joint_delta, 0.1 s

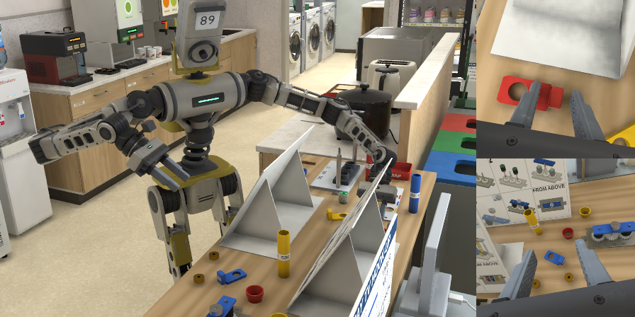R joints 31 78 -14 115 -84 57 -11, 476 -290 290, 62 50 -60, 63 -77 0, 51. L joints 60 51 -73 65 -71 53 -61, 567 290 27, 30 -51 -80, -86 -51 0, 38. Torso joints 464. Base. Camera 1538 -762 804, -79 48 -37, 53 85 -4

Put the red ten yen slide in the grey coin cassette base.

L500500500500500500500462 B500500500
